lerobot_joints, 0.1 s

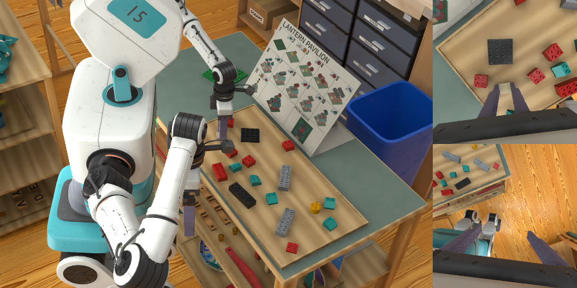R joints 130 68 -81 132 -45 111 -106, 240 -260 1063, 0 0 -100, 0 -100 0, 128. L joints 100 71 -119 126 81 -73 60, 345 299 771, 0 0 -100, 6 -100 0, 31. Torso joints 284. Base. Camera 251 -1136 2146, 4 71 -70, 100 -2 3
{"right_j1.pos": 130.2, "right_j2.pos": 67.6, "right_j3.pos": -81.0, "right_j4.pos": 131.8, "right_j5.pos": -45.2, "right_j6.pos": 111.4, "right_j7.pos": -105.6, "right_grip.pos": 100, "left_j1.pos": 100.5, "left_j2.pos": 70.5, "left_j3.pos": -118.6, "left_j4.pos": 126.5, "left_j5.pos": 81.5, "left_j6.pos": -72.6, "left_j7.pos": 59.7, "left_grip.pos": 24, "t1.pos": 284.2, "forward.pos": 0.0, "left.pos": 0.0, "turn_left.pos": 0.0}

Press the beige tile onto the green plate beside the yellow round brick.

{"right_j1.pos": 130.2, "right_j2.pos": 67.6, "right_j3.pos": -81.0, "right_j4.pos": 131.8, "right_j5.pos": -45.2, "right_j6.pos": 111.4, "right_j7.pos": -105.6, "right_grip.pos": 100, "left_j1.pos": 102.1, "left_j2.pos": 71.6, "left_j3.pos": -117.2, "left_j4.pos": 127.3, "left_j5.pos": 83.4, "left_j6.pos": -74.9, "left_j7.pos": 58.9, "left_grip.pos": 0, "t1.pos": 284.2, "forward.pos": 0.0, "left.pos": 0.0, "turn_left.pos": 0.0}
